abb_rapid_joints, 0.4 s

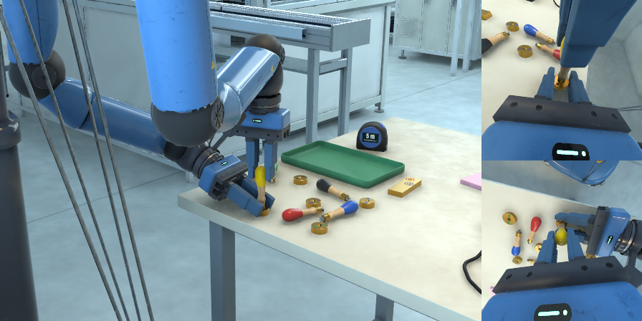R joints -34 4 96 0 -100 2, 396 -1 887, 0 0 -100, -54 84 0, 23. L joints -6 -9 72 78 -57 73, 397 -2 819, 31 -86 -40, -94 -34 0, 29. Torso joints 785. Camera -339 -978 1352, 54 77 -34, 82 -58 -1
T_ROB_R: MoveAbsJ [-34.0,4.2,96.1,0.3,-100.3,1.5], vmax, fine, tool0;
T_ROB_R: g_MoveTo 23.0;
T_ROB_L: MoveAbsJ [-5.9,-8.8,72.1,77.6,-57.4,72.7], vmax, fine, tool0;
T_ROB_L: g_MoveTo 28.8;
Set_torso [785.0];

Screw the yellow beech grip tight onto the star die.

T_ROB_R: MoveAbsJ [-34.1,4.2,96.0,0.2,-100.2,57.1], vmax, fine, tool0;
T_ROB_R: g_MoveTo 0.0;
T_ROB_L: MoveAbsJ [-5.9,-8.8,72.1,77.5,-57.4,72.8], vmax, fine, tool0;
T_ROB_L: g_MoveTo 1.3;
